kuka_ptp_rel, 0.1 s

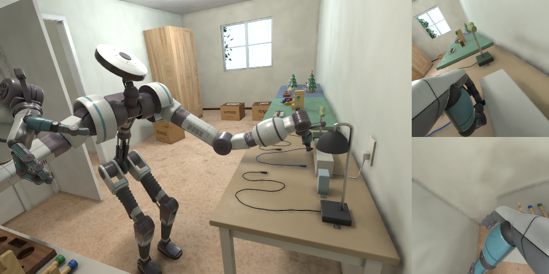R joints 26 72 48 136 -110 96 -48, 552 -473 428, 75 46 -48, 27 -87 -42, 119, tips 21 -14 152, 30 130 154, 6 130 155. L joints 80 16 11 62 -36 -103 82, 861 609 35, 14 5 -99, 34 -94 0, 0, tips 25 -44 132, 27 -69 135, 9 -56 78. Torso joints 383. Base. Camera 1152 -623 609, -61 71 -35, 78 62 -11

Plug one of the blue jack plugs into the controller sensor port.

R: PTP_REL {A1 -0.02, A2 -0.03, A3 -0.02, A4 -0.05, A5 -0.03, A6 -0.03, A7 -0.05}
L: PTP_REL {A1 0.16, A2 -0.02, A3 -0.05, A4 -0.33, A5 -0.03, A6 0.13, A7 0.12}
L: SET_thumb({thumb_x -0.5, thumb_y 4.0, thumb_z 2.4})
L: SET_index({index_x -0.8, index_y -4.0, index_z 2.9})
L: SET_middle({middle_x 0.0, middle_y -1.0, middle_z -1.1})
